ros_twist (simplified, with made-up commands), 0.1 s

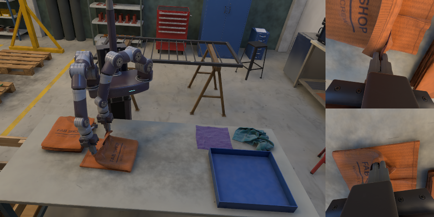R 480 -258 956, 13 15 -98, -43 -88 -19, 2. L 290 -142 951, 4 9 -100, -45 -89 -10, 6. Base. Camera 1458 -247 1952, -75 32 -58, 36 93 5

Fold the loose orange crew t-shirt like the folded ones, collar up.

right_twist: {linear: {x: -0.047, y: -0.096, z: -0.127}, angular: {x: -0.04, y: 0.07, z: 0.02}}
right_gripper: {position: 0.000}
left_twist: {linear: {x: -0.051, y: -0.096, z: -0.124}, angular: {x: 0.07, y: 0.00, z: 0.00}}
left_gripper: {position: 0.006}
cmd_vel: {linear: {x: 0.000, y: 0.000}, angular: {z: 0.00}}
